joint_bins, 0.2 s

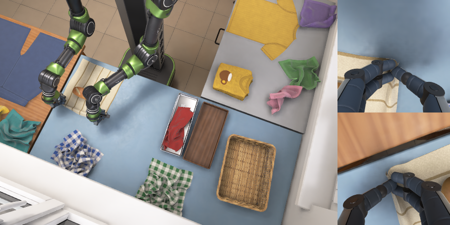R joints 2 3 96 -10 -60 -165, 554 -250 22, 0 0 -100, -97 25 0, 0, tips 0 -4 142, 12 4 145, -12 3 144. L joints -28 12 85 -23 -64 -144, 557 9 21, 0 0 -100, 100 7 0, 0, tips 0 6 143, 12 -6 145, -12 -6 145. Torso joints 627. Base. Camera 667 463 1268, -22 -7 -97, -35 94 1

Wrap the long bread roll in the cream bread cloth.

129 127 135 129 122 126 0 128 128 128 128 128 128 128 128 128 127 127 135 129 123 126 1 128 128 128 128 128 128 128 129 128 128 128 128 128
